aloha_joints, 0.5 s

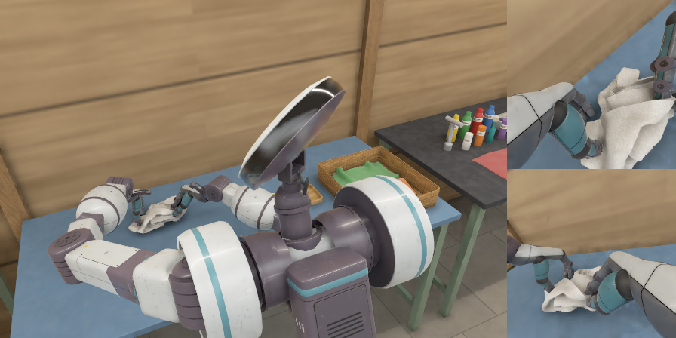R joints 64 9 -43 74 37 -45 55, 876 151 858, 3 70 -71, 100 -5 -1, 0, tips 19 49 153, 31 61 154, 6 63 154. L joints 90 37 -78 60 67 -46 16, 945 291 826, -5 0 -100, -98 20 5, 55, tips 21 -20 153, 30 -96 155, 5 -96 155. Torso joints 484. Base. Camera -471 295 1898, 79 -29 -55, -37 -93 -4
[1.568, 0.641, -1.358, 1.049, 1.164, -0.808, 0.272, 0.47, 0.021, -0.020, 0.153, 0.030, -0.096, 0.155, 0.005, -0.096, 0.155, 1.114, 0.164, -0.743, 1.290, 0.643, -0.793, 0.952, 0.00, 0.019, 0.049, 0.153, 0.031, 0.061, 0.154, 0.006, 0.063, 0.154, 0.484, 0.000, 0.000, 0.000]

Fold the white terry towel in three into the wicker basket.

[1.575, 0.620, -1.359, 1.010, 1.187, -0.838, 0.243, 0.47, 0.021, -0.020, 0.154, 0.030, -0.096, 0.155, 0.005, -0.096, 0.155, 1.115, 0.163, -0.743, 1.290, 0.642, -0.794, 0.952, 0.00, 0.026, 0.082, 0.138, 0.029, 0.040, 0.144, 0.007, 0.051, 0.149, 0.483, 0.000, 0.000, 0.000]
